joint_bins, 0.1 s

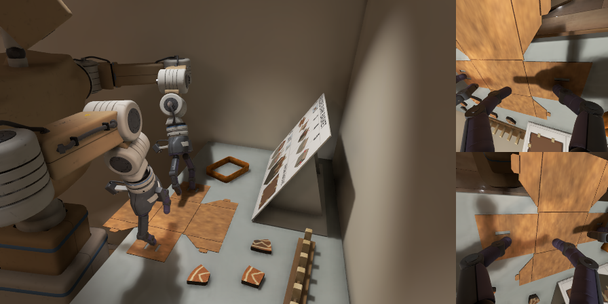R joints 102 29 -91 115 -70 2 96, 385 -103 31, 12 33 -94, 13 93 34, 69, tips 0 -43 144, 0 43 145. L joints 98 26 -88 114 -69 -8 75, 409 69 31, 23 -38 -90, 25 91 -32, 69, tips 0 43 145, 0 -43 145. Torso joints 367. Base. Camera 576 -675 495, -6 91 -41, 99 9 6

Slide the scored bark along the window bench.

127 128 127 124 129 129 124 141 128 128 128 128 128 128 127 126 128 122 129 129 124 142 128 128 128 128 128 128 128 128 128 128
